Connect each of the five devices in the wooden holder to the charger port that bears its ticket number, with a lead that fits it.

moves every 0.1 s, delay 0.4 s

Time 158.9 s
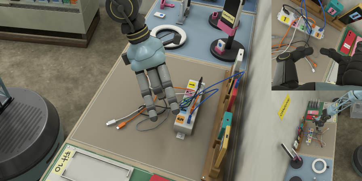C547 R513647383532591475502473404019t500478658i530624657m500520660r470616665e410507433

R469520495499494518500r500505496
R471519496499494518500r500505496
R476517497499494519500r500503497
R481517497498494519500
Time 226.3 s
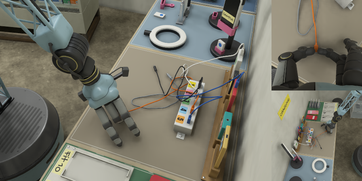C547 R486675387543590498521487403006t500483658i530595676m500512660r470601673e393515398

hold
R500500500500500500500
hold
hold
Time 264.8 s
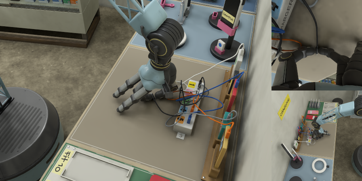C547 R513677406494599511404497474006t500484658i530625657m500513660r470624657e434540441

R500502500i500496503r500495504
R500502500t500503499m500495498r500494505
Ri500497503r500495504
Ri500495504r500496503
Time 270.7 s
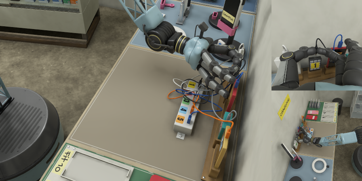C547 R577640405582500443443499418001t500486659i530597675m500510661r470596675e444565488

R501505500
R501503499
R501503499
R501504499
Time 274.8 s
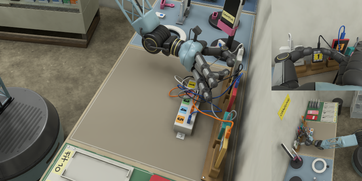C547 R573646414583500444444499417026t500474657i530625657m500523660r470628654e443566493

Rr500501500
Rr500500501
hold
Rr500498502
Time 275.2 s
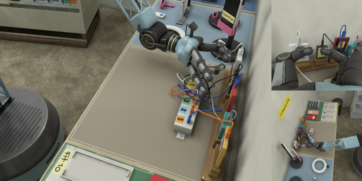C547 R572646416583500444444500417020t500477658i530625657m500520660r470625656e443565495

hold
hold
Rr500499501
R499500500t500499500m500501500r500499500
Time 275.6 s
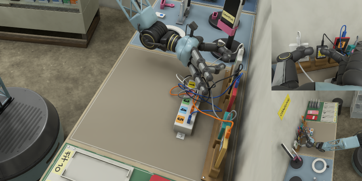C547 R572646417583500444444499417018t500479658i530625657m500520660r470625656e443565495

R498496501t500495500m500504500
R496490503t500492500m500508500r500500499
R490481506t500490500m500509500e494482510
R483474508t500492500m500507500r500503497e490472514
R474468511r500503497e486463517
R467468513r500506495
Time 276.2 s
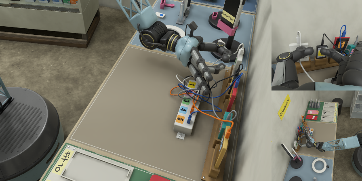C547 R572644417583500444444500417025t500475658i530625657m500523660r470620661e442563496

R461470514
R458472514
R459475513e478465517
R463479511
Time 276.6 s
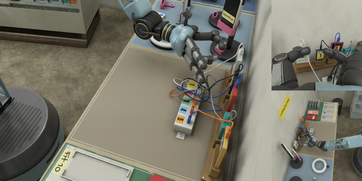C547 R563634421583500444444500417039t500468658i530625657m500530660r470618663e437548503

R473485509
R482490505
R491495502
hold
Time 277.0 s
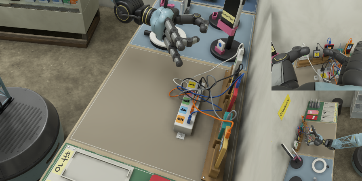C547 R546623427583500444444500417040t500467658i530625657m500530660r470624657e427532509

hold
hold
hold
hold
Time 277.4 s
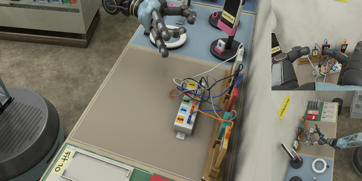C547 R540619430582500443443500418040t500467658i530625657m500530660r470624657e425528511

hold
hold
hold
hold
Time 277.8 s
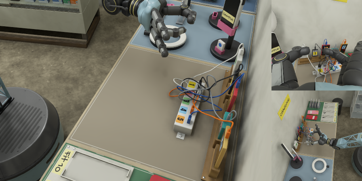C547 R540619430582500443443500418040t500467658i530625657m500530660r470624657e425528511

hold
hold
hold
hold
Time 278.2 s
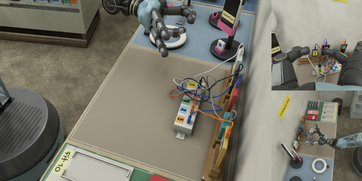C547 R540619430582500443443500418040t500467658i530625657m500530660r470624657e425528511

done
